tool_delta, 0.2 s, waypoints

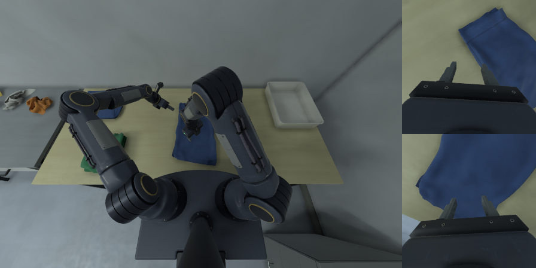R -39 714 368, 4 100 2, 71 -4 70, 60. L -216 715 586, 38 89 26, 77 -15 -62, 59. Base. Head 0 62. Camera 813, 0 88 47, 100 0 0

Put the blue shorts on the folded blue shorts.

R494526501503503487502 L487518496500493515502 B500500500
